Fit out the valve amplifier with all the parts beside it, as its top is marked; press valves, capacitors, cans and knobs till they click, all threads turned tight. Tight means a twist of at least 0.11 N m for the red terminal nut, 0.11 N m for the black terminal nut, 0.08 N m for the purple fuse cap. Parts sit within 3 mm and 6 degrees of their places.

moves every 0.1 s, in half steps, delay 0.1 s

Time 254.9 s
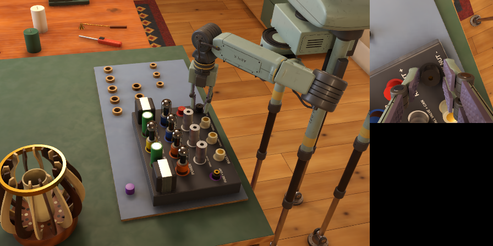C541 R525717525500600500600500499032e601663478

R500500500500388500500e502496502
R500500500500388500500e502498502
R500498500500388500500e500504498
R500500500500388500500e502498500
R500500500500388500500e500498500
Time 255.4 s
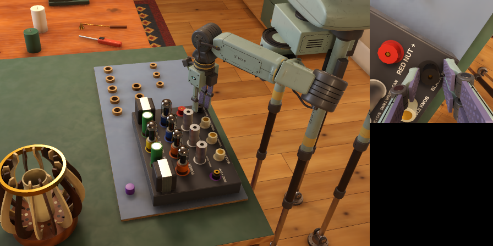C541 R524717525500600500555500583032e601663478

R500500500500390500500e500504498
R500500500500390500500e498506498
R500500500500390500500e500502500
R500500500500388500500e500500500
R500500500500388500500e498498502
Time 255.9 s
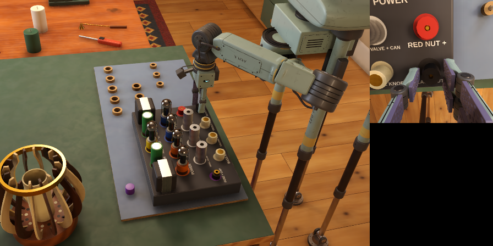C541 R524717525500600500461500592032e601663477

R500500500500390500500e500500500
R500500500500390500500e500500500
R500500500500388500500e502500500
R500500500500386500500e500498502
R500500500500392500479e501494504
